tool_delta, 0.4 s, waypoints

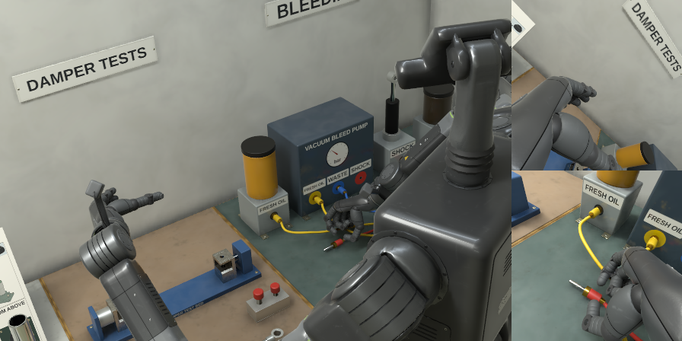R 123 1098 1345, -29 91 -30, -72 0 69, 11, tips 18 28 106, 18 66 108, 6 44 74, -10 40 66, -21 39 60. L -298 737 1074, 49 17 86, 87 -21 -45, 96, tips 15 12 123, 21 -106 124, 4 -106 125, -13 -107 122, -28 -104 102. Base. Camera 1124, -5 54 84, 100 8 0

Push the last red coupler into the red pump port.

R491506524503500495501t500500501i500500500m500500501r500500500l501500499 L500500500500500500500 B500500500
